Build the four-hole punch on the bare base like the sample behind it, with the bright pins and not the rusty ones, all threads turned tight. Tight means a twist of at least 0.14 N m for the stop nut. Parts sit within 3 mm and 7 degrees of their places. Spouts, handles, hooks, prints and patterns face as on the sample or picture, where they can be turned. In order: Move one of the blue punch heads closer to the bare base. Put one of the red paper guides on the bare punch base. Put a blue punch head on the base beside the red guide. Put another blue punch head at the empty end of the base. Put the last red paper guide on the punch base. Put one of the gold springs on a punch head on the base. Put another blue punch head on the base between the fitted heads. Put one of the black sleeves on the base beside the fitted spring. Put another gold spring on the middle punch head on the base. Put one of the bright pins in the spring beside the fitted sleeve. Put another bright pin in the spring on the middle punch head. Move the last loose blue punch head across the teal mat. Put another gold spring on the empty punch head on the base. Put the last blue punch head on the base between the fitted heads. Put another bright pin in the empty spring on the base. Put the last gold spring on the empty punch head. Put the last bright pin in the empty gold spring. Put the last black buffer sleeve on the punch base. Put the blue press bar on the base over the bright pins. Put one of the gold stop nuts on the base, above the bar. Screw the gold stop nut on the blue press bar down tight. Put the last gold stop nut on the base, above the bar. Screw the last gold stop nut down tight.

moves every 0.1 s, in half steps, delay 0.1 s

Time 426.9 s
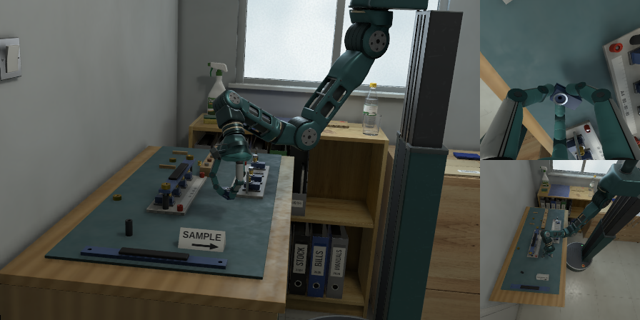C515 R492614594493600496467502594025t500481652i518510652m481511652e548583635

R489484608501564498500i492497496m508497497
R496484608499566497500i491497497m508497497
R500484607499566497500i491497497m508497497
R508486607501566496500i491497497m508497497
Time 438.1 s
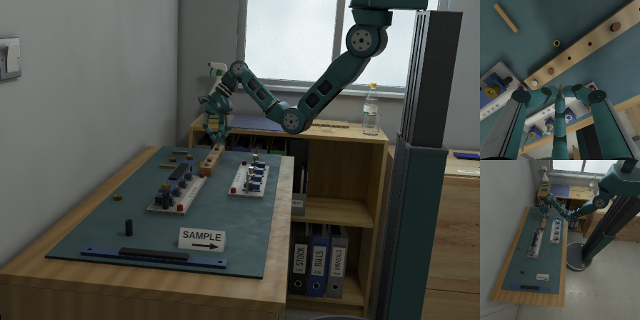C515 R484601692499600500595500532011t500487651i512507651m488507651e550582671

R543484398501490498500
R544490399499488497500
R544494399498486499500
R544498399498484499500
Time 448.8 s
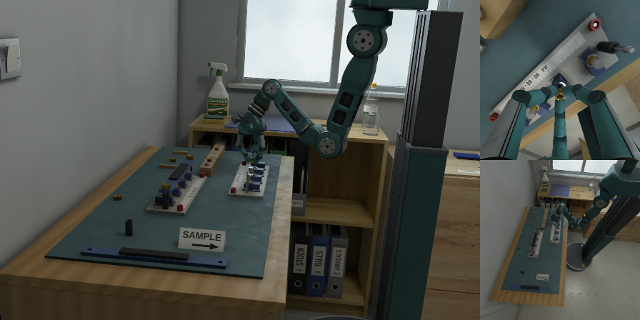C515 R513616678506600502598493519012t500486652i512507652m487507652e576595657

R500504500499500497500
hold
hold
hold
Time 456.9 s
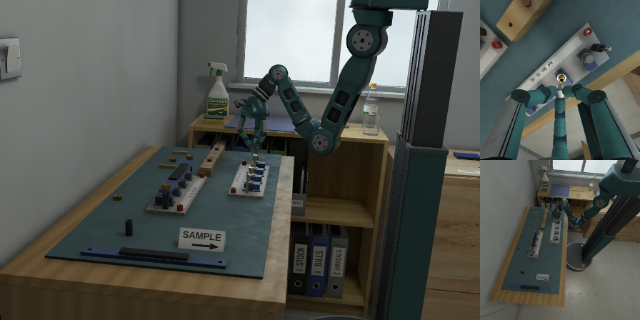C515 R514603678499600500598501520011t500486651i512507651m489507651e571593660

hold
hold
hold
R501500498
hold
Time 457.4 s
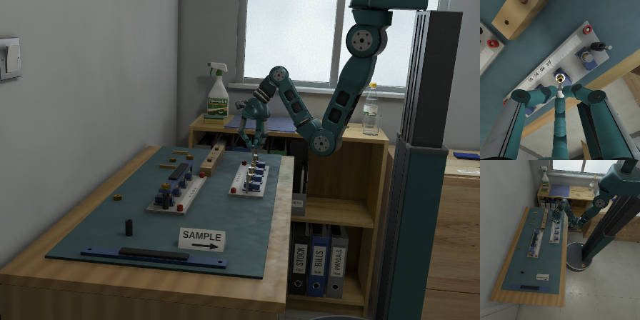C515 R514603678499600500598501520011t500486651i512507651m489507651e571594660

hold
hold
R500506500501500498500
R501516498503500499500
R501524498503500499500
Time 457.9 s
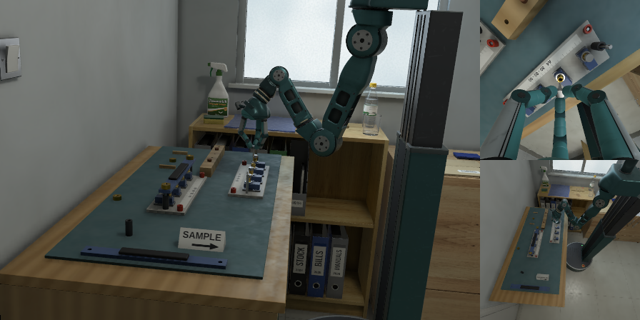C515 R514604678500600500598500520011t500486651i512507651m489507651e572594660

R501528498
R501530498
R500532500
R500530500
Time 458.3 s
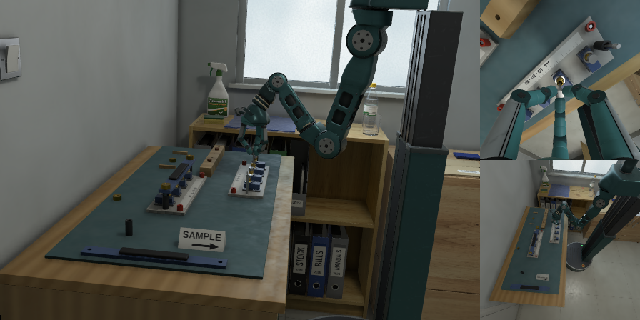C515 R514610678501600501598499520011t500486651i512507651m489507651e575595657

R500526500
R500518500
R500512500
hold
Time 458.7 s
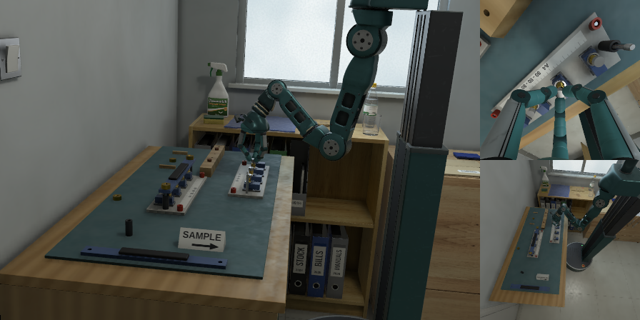C515 R514615678501600501598499520011t500486651i512507651m489507651e579596656

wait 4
Rt500504498i494496497m506496497
R500498500t500500501i499500500m501500500
R500496500t500499500i501500500m499500500
R500496500t500499500i501501500m499501500
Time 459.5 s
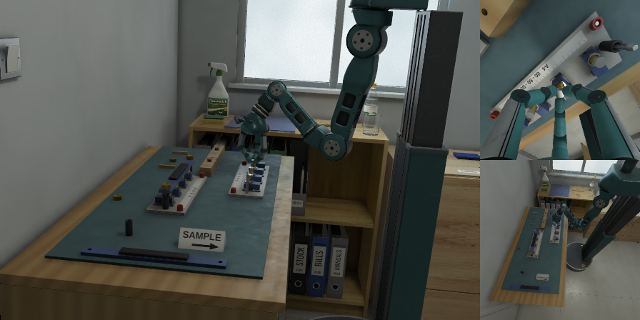C515 R514616678500600501598499520013t500485652i512507652m488507652e579596656

R500494500t500498499i502501499m498501499
R500488500t500497499i502501499m498501499
R497474497t500495500i505503500m494503500
R492460493500498500500t500495501i505503501
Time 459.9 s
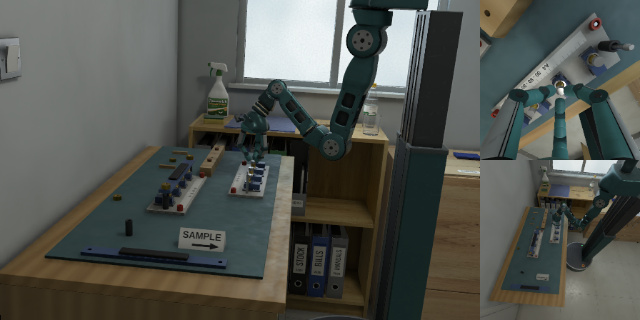C515 R514613678500600501598500520018t500482651i514508651m486508651e577595657

R476452484500492500500
R457450472498486499500m498501501
R440458458498482499500t500499500i501501500
R428466450500480500500
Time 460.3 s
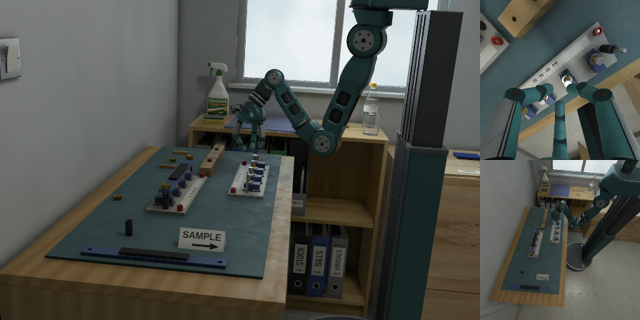C515 R507603673500600501596500527027t500478652i519511652m481511652e565592659

R421476444500480500500m499500500
R420482441498480499500
R421490439497480501500
R424496442499480502500
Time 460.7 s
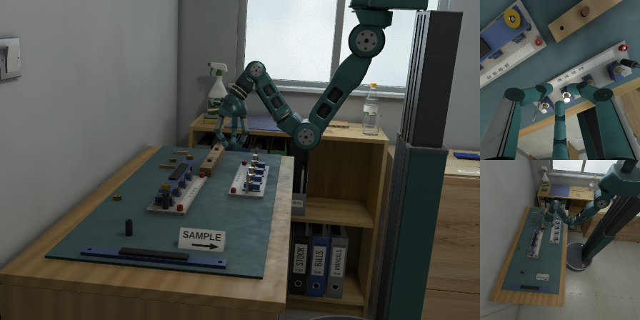C515 R490598661501600501591499541029t500478652i519511652m480511652e551586657

R433502447499484502500
R443504455497488501500
R463504472497492501500
R481502486499496502500
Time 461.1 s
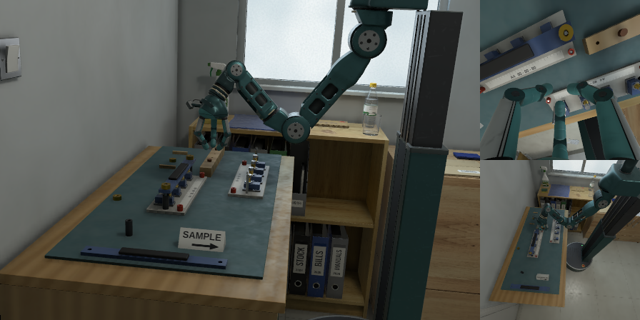C515 R477599651501600500586499551029t500477652i519511652m480511652e543581654

R493502496
hold
R500500500
hold
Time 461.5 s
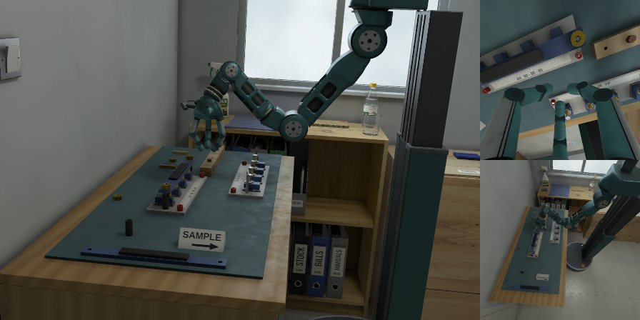C515 R475599650500600500585500552029t500477652i519511652m480511652e543581653

hold
B496500506
B490500516
B483500529
B476499540
